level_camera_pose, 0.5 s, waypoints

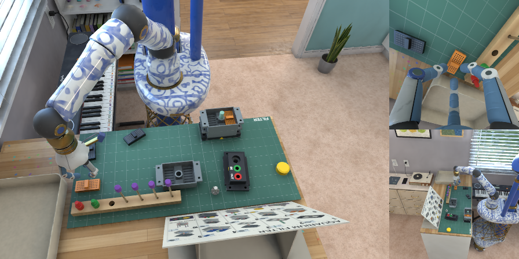R -331 769 398, 0 100 2, 11 2 -99, 29, tips 0 -23 146, 19 11 146, -20 11 147. Base. Camera 873, 2 81 59, 100 -2 0
R417692350500600502511502401029t500500500i500500500m500500500 B500500500

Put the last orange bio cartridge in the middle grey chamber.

R415699348500600500512500401029m501500500
